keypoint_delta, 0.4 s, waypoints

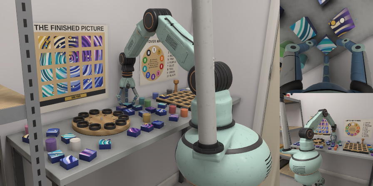R -66 416 1386, 0 100 -1, -91 1 41, 59, tips 0 -37 146, 33 19 146, -33 19 146. Base. Camera 1297, 1 25 97, 100 -2 0

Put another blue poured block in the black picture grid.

R500506500476500511524500490t500508500i490494498m511494498
